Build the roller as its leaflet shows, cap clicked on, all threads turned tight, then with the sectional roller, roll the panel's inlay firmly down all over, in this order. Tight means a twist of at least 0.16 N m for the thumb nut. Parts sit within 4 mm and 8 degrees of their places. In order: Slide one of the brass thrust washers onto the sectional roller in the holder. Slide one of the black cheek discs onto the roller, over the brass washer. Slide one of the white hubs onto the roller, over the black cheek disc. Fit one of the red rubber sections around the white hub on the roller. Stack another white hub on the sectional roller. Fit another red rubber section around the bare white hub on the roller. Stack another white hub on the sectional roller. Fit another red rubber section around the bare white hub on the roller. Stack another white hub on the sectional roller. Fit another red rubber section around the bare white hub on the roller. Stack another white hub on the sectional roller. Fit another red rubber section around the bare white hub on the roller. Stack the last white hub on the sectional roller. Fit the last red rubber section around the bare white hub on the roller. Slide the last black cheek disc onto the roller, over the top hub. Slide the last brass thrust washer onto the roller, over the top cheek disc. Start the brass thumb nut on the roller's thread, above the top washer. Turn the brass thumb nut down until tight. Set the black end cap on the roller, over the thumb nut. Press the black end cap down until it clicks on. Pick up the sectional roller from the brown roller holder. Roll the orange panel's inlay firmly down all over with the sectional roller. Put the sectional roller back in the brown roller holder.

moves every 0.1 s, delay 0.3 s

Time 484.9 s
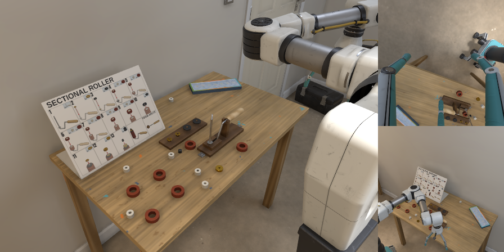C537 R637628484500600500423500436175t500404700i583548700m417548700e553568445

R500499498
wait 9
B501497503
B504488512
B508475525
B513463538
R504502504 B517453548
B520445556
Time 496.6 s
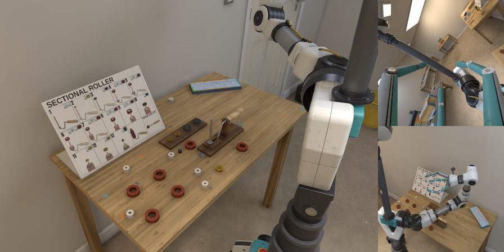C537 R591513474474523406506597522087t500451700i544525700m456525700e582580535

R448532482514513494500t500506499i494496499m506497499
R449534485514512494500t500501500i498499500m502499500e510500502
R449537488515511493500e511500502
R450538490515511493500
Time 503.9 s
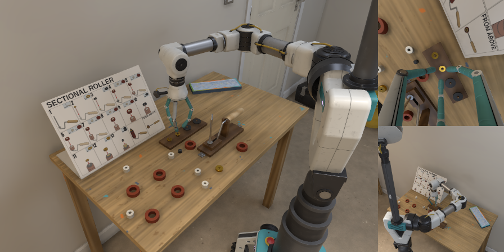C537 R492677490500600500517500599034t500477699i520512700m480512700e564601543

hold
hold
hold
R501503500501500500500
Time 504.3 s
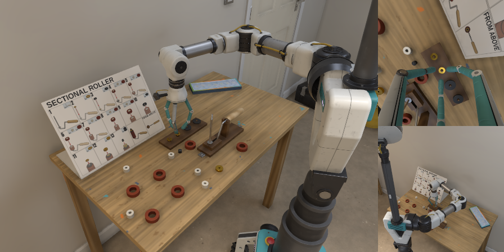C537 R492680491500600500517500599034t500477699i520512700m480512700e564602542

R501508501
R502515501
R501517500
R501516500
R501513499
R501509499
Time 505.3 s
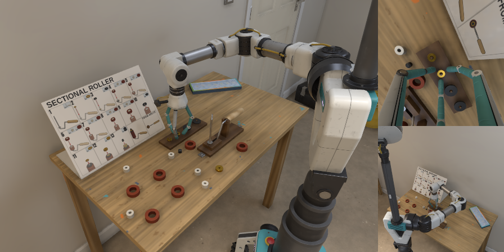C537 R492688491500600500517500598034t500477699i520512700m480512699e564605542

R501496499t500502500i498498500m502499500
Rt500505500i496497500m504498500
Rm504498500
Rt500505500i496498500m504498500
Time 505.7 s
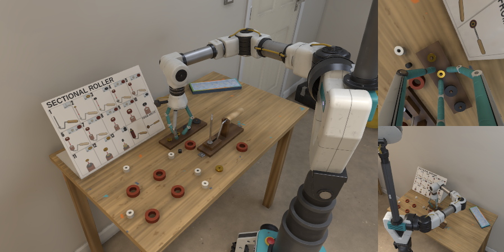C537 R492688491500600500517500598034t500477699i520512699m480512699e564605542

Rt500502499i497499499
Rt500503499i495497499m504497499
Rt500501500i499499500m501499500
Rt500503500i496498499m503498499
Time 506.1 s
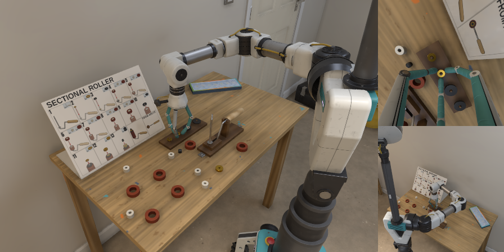C537 R492687491500600500517500599023t500483699i515509699m484509699e564605542

Ri497498499
Rt500503499i496498499m504498499
Rt500503499
hold
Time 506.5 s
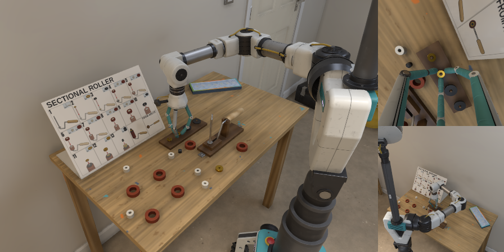C537 R492687491500600500517500599020t500484699i514508699m486508699e564605542

hold
R501492499i496497498
R501484499
R502473498500501500500
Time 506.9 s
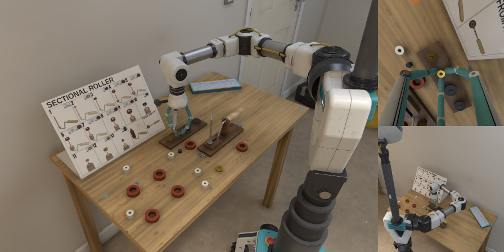C537 R492687491500600500517500599019t500484699i514508699m486508699e564605542

R505464496500504499500
R514455492500509499500
R522449487500514500500
R531447483500518500500
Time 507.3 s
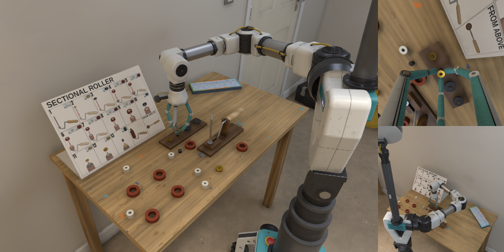C537 R492682491500600500518500598019t500484699i514508699m486508699e564603543

R534447481500520500500
R536449480500520499500
R536449480500520499500
R537450479500520499500
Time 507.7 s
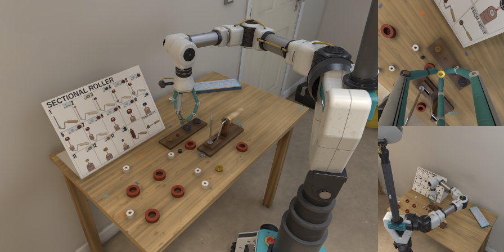C537 R500665487500600500534500594019t500484699i514508699m486508699e567597544

R537451480500519499500e508478503
R535459481500516499500
R532468482500512499500
R526479485
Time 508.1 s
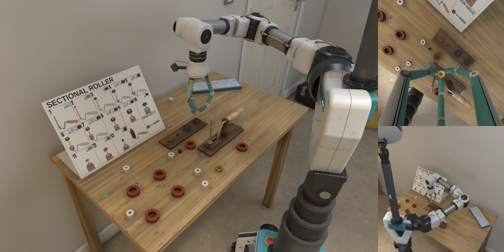C537 R510649482500600500553500585019t500484699i514508699m486508699e570591546

R520487488
R513493492
R509497494t500503499i497498499
hold
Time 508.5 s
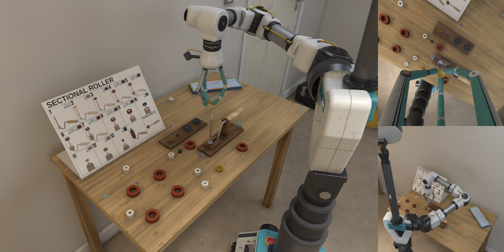C537 R522637476500600500566500575019t500484699i514508699m486508699e571584546

hold
hold
hold
hold
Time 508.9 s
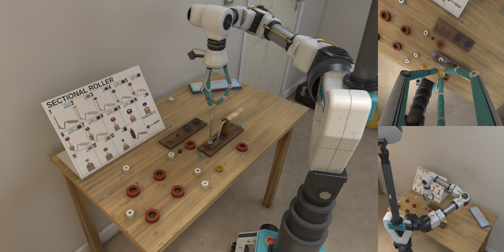C537 R526636474501600500566500575019t500484699i514508699m486508699e571584546

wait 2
R501505499
R501513499500501501500
R501524499
R501529499
R501526498
R501519498
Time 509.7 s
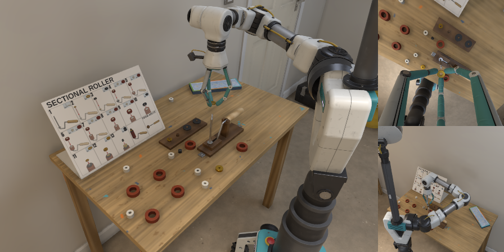C537 R525638474501600500566500575019t500484699i514508699m486508699e571585546

R501513498
R501510499
R500509499
R500510499
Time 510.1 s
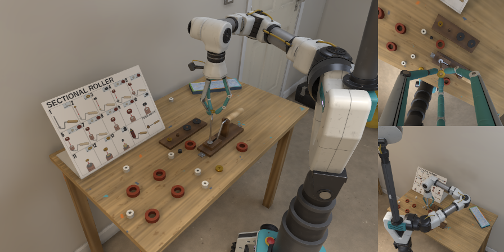C537 R526647474500600500567500574019t500485699i514508699m486508699e572589547

R500512498
R501514498e505505503
R501519498e505507503
R501525498e505510503
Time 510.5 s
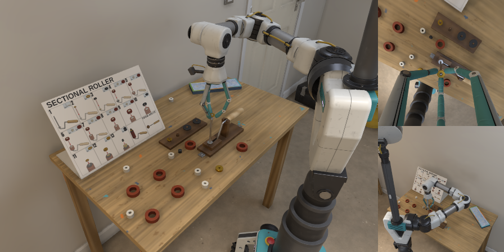C537 R526650474500600500567500574019t500485699i514508699m486508699e572591548

R500535498e505515503
R500543498
R500547498
R501546498
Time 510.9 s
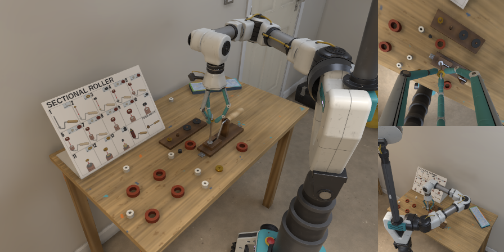C537 R526656474500600500567500574019t500485699i514508699m486508699e573593548

R500539498
R500531498
R501520498
R501511498i497499499m502499499
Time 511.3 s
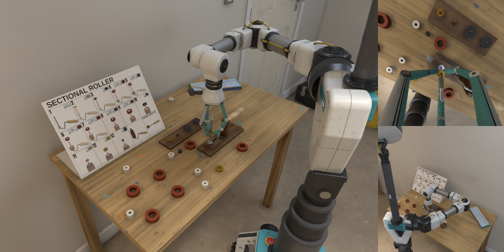C537 R525673473500600500567500574019t500485699i514508699m486508699e573600548

R501504499t500501500i499500500m501500500
Rt500499500i501500500m499500500
Rt500498500i501500500m499500500
Rt500498500i502501500m498501500
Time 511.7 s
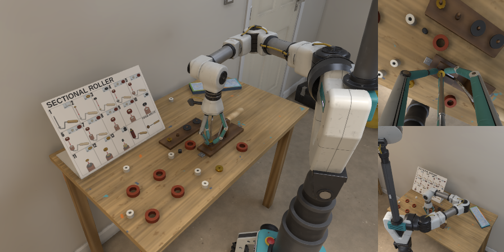C537 R525682473500600500567500574019t500485699i514508699m486508699e573604547

Rt500497500i502501500m498501500
Rt500496500i503502500m496502500
Ri503501500
Rt500497500i502501500
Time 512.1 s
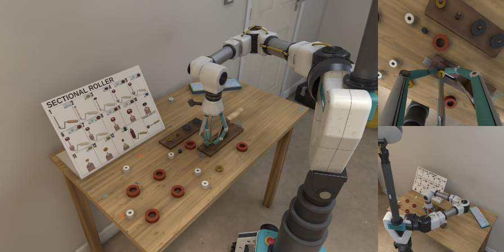C537 R525683473500600500567500574022t500483699i515509699m485509699e573604548

hold
hold
Ri501500500
hold
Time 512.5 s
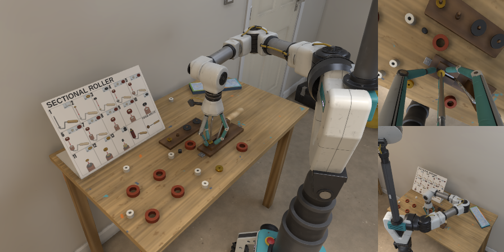C537 R525683473500600500567500574031t500478699i519511699m481511699e573604548

hold
R500490499
R500479499
R500464499
R501455498e502479502
R501446498
R501441498t500496500i503502500m496502500
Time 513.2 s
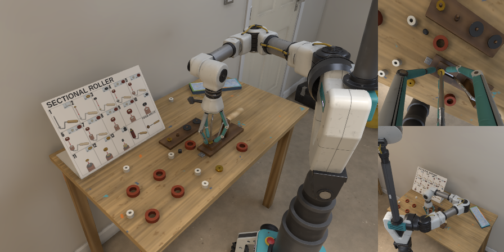C537 R525678473500600500567500574031t500478699i519511699m481511699e573603548

R500438499t500491500i508505500m492505500
R498441503m492505500
R489459514
R480482526
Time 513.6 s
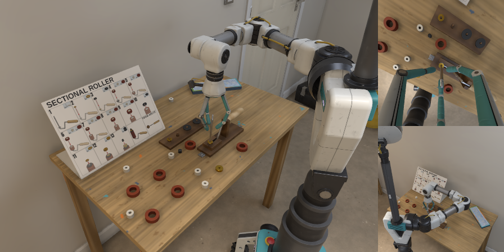C537 R525660473500600500567500574035t500475699i521512699m479512699e573595548

R472508534
R470526537
R470536537e510513505
R471538537
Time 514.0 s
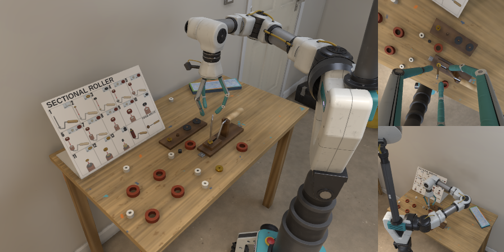C537 R522648477500600500567500574050t500469699i527516699m473516699e573590548

R471539535501499501500
R473540533
R478540527
R484536520
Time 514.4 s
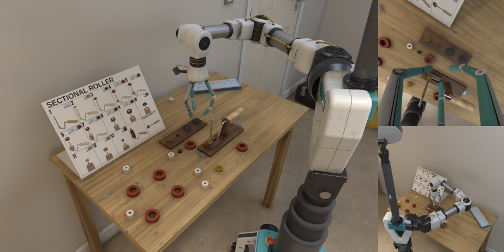C537 R510660492501600499567500574050t500469699i527516699m473516699e576594550

R491529511
R496522505
R499514501
R500508499
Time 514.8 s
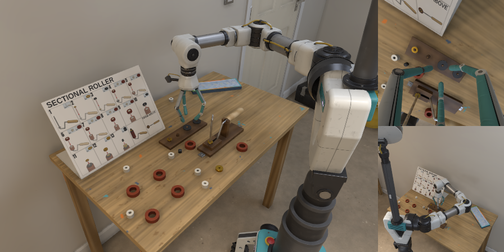C537 R502674501501600500566500575050t500469699i527516699m473516699e577599550

R500503498
hold
hold
R501499499
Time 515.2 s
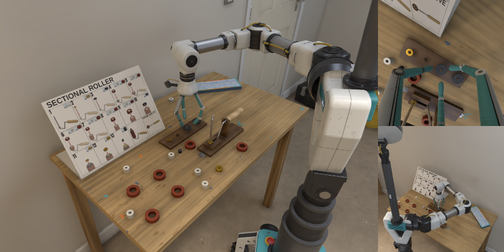C537 R501679502500600500566500575050t500469699i527516699m473516699e577602549

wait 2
R501505499
R502511500
R502517500
R501517500
R501513499
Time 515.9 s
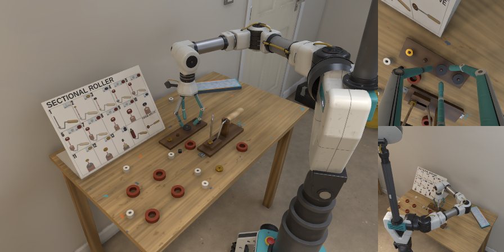C537 R501680502500600500566500575050t500469699i527516699m473516699e577602549

R500508498
R501504498
hold
hold
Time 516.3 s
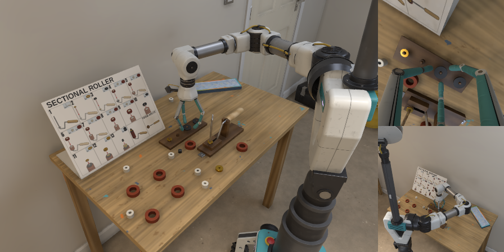C537 R502686503500600500566500575050t500469699i527516699m473516699e577604549

Rt500502500i498499500m502499500
Rt500504500i496498500m504498500
hold
Rt500504500i496498500m504497500
Rt500504500i496498500m504498500
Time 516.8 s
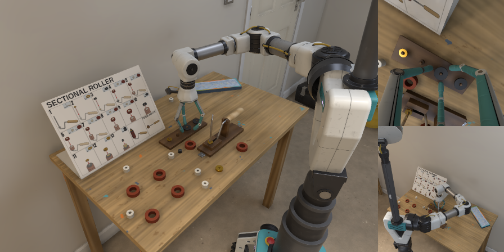C537 R502687503500600500566500575050t500469699i527516699m473516699e577605549

Rt500502500i496498499m504498499
Rt500503500i495497499m505497499
Rt500500501i499499500m501499500
Rt500504499i496497499m504497499
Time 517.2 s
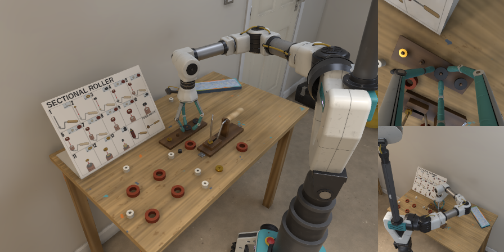C537 R502687503500600500566500575040t500474699i523513699m477513699e577605549

hold
Rt500505499i495497499m506497499
Rt500503499i494497499
hold
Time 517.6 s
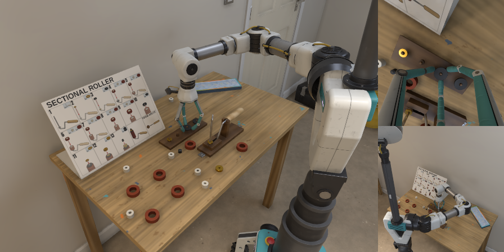C537 R502687503500600500566500575036t500475700i521512699m479512699e577605549

hold
R500492499
R501484499
R502472497
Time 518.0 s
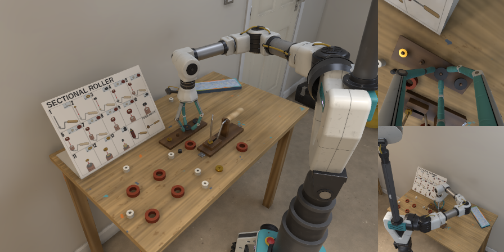C537 R502687503500600500566500575034t500476699i521512699m480512699e577605549

R505462494e502484502
R509452487
R516445480
R521442474
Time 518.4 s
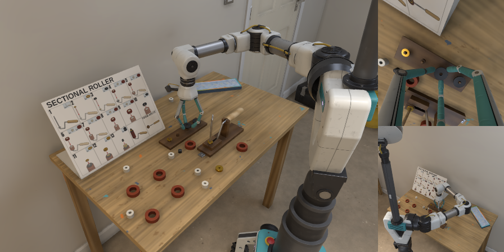C537 R502683502500600500566500575034t500476699i520512699m480512699e577604550

R524442471500501499500
R525443470
R525443469
R525443468e494477496
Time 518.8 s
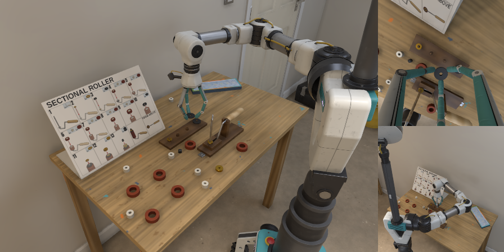C537 R505668498499600500566500575034t500476699i520512699m480512699e578597550

R526446468e493477495
R525453469e494477495
R523464472
R519475477
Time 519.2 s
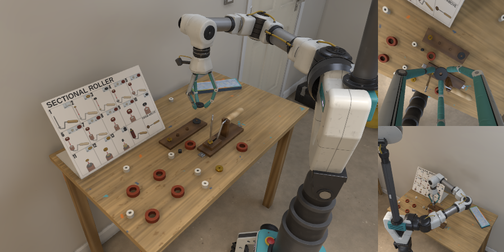C537 R514648488500600500567500574034t500476699i520512699m480512699e576589549

R514485481
R510493487
R506497491
R504498495
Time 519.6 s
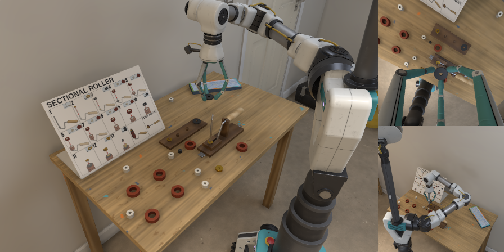C537 R523632477500600500567500574034t500476699i520512699m480512699e572582547

hold
hold
hold
hold
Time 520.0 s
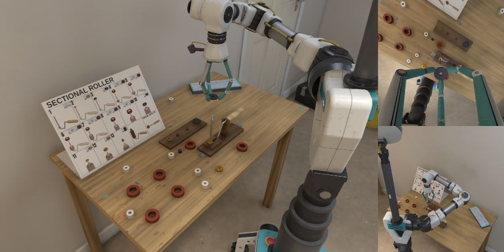C537 R525631474500600500567500574034t500476699i520512699m480512699e571581546

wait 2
R502506497
R504516496
R504534496
R502547498
R501544499
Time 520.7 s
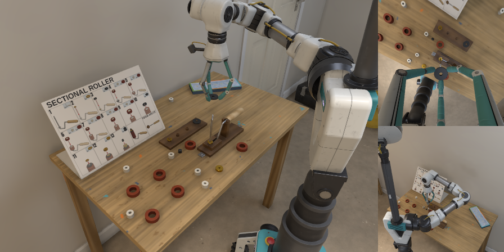C537 R525631474500600500567500574034t500476699i520512699m480512699e571581546

R500530499
R501516498t500503500m506498498
R501510498
R501509499
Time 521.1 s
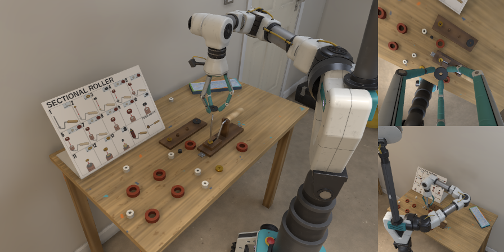C537 R526643474501600500567499574034t500476699i520512699m480512699e572588547

R500509499
R500511498
R500514498
R500520498t500502500i495498499m504498499
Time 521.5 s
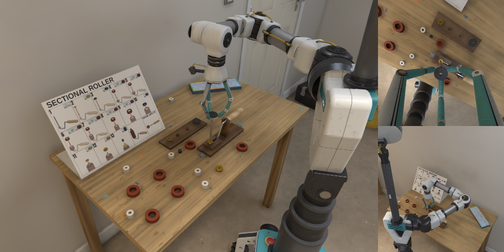C537 R526650473500600500567500574034t500476699i521512699m480512699e572590547

R500526499e506510504
R500534499e506513504
R500541498500500501500i496499499m503498499e506517503
R500546498t500501499i497499499m502499499e505520502
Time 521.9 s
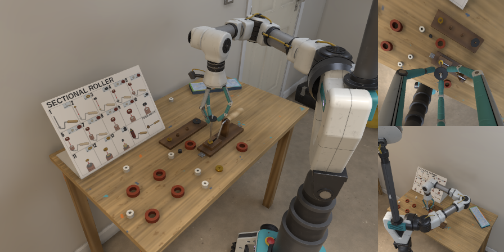C537 R526655473500600500567500574035t500476699i521512699m480512699e572593547

R500545498
R500539499i498499500m502499500
R500530499t500503500i495498499m505498500
R500519499i494497498m506498499
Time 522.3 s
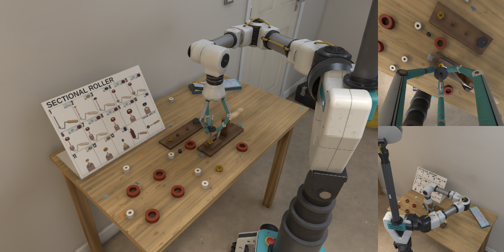C537 R526669473500600500567500574035t500476700i521512699m480512699e573598548

R500510498i496498499m504498499
R500504498500500500500t500501499i499499499m501499499
Rt500499499i501501500m499500499
Rt500498500i502501501m498501500
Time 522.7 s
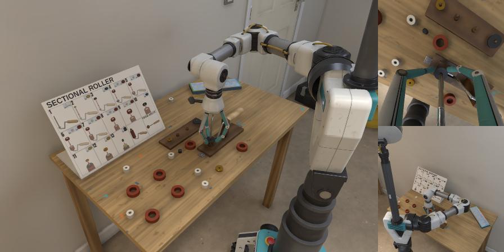C537 R526681473500600500567500574035t500476700i520512699m480512700e573603548

Rt500497500i502501500m498501500
Rt500497500i502501500m497502500
Rt500496500i504502500m496502500
hold
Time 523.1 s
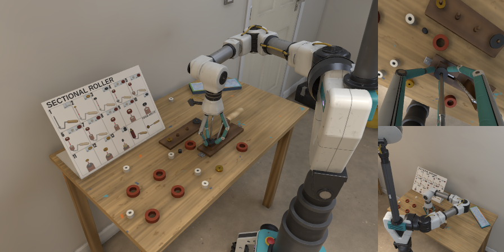C537 R525682473500600500567500574037t500475699i522513700m479512699e573604547

hold
hold
hold
hold
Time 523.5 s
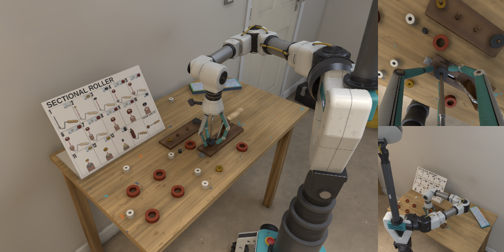C537 R525682473500600500567500574046t500470699i526515700m475515699e573604547

R501489499
R501478499
R501463499
R501454499
R500444499
R500439498t500502500i497498499m502499500e500473501
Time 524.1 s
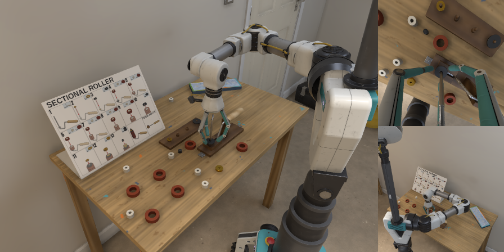C537 R525678473500600500567500574047t500470699i526515700m474515699e573602548

R499436496t500503499i494497498m504497499e497469498
R498440491t500512497i483490495m516491496e492472495
R492462476t500500501i500500501m501500500e477481486
R486490461t500508499i491495498m510495498
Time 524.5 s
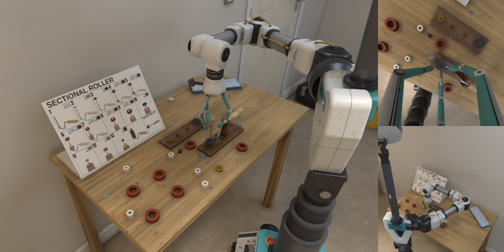C537 R525662473500600500567500574046t500470699i526515700m475515699e573595548

R482516451t500495502i508504503m492504503
R481530448
R483536449
R483539452
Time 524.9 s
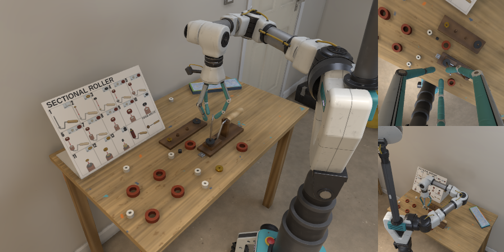C537 R523647467500600500567500574031t500476699i518511698m482511698e565587543

R485544457i501501500
R487548464
R492548474
R495543483
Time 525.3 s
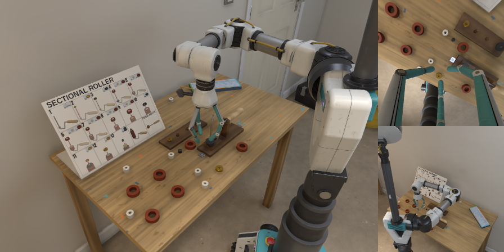C537 R516660448501600500567499574039t500474699i522513700m477513700e549592531

R499534492
R500524496
R500515499
R500508499
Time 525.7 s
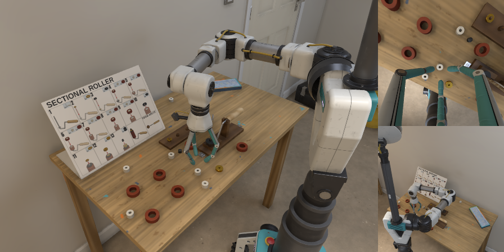C537 R513677439501600500567500574040t500474699i523513700m477513700e542601523

R500504499
hold
hold
hold
